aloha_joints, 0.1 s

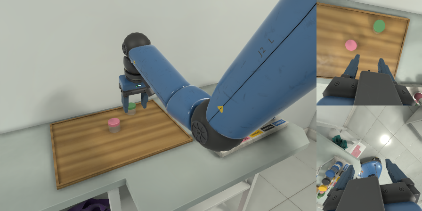R joints 0 38 77 0 -115 10, 637 -213 205, 0 0 -100, -17 -99 0, 94. L joints 37 20 89 2 -95 -7, 507 522 110, 22 11 -97, 48 -87 1, 56. Torso joints 764. Base. Camera -103 397 475, 86 6 -51, 8 -100 1
[0.640, 0.348, 1.551, 0.040, -1.654, -0.124, 0.60, -0.004, 0.667, 1.347, 0.001, -2.012, 0.175, 1.00, 0.764, 0.000, 0.000, 0.000]

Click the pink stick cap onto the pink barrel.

[0.703, 0.413, 1.431, 0.025, -1.598, -0.106, 0.60, -0.004, 0.667, 1.347, 0.000, -2.012, 0.175, 1.00, 0.764, 0.000, 0.000, 0.000]
